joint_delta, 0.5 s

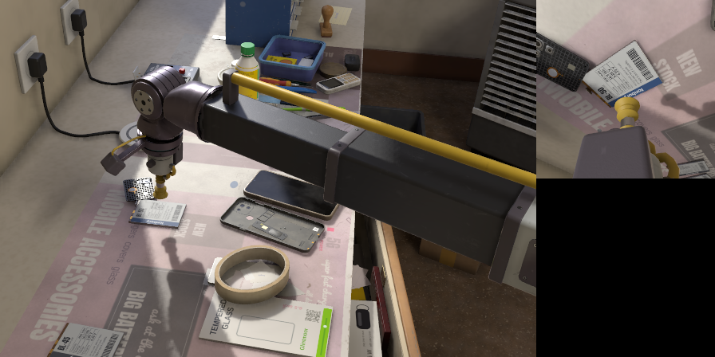R joints -19 90 201 185 0 -86 85, 883 282 47, 6 3 -100, -92 -39 -7, 40. Torso joints 504. Camera 70 709 733, 63 -51 -58, -61 -79 3

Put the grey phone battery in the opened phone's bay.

R502497509509497467498500
